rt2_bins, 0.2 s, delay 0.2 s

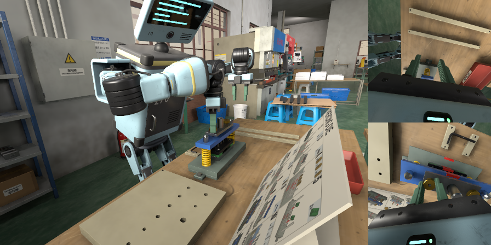R 424 -94 156, 0 0 -100, -56 83 0, 27. L 373 243 213, 1 0 -100, 100 7 1, 45. Base. Camera 784 -653 377, -64 71 -28, 75 66 -6

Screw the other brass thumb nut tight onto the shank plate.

0 128 128 128 129 128 41 254 128 128 128 128 128 128 151 128 128 128
